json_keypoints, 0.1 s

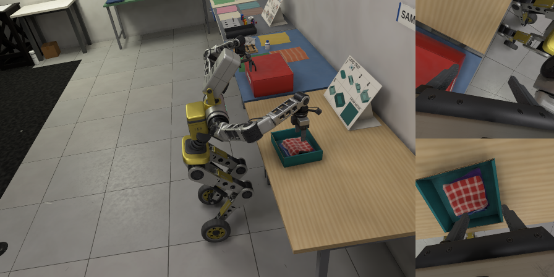R 448 -343 961, 0 0 -100, 5 -100 0, 71. L 269 307 1041, 0 0 -100, -97 -23 0, 110. Base. Camera 10 -1656 2006, -2 80 -59, 98 -9 -15
{"right": {"points": [447.9, -343.2, 1081.2, 445.7, -297.6, 961.2, 449.8, -388.7, 961.2]}, "left": {"points": [269.1, 307.7, 1161.2, 205.4, 292.4, 1041.5, 332.0, 322.0, 1040.9]}, "base": [0.0, 0.0, 0.000]}

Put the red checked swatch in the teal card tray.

{"right": {"points": [433.4, -348.1, 1106.4, 430.8, -293.9, 986.5, 435.8, -401.9, 986.3]}, "left": {"points": [269.1, 307.5, 1161.2, 205.5, 292.2, 1041.5, 332.0, 321.9, 1041.0]}, "base": [0.1, -0.1, 0.000]}
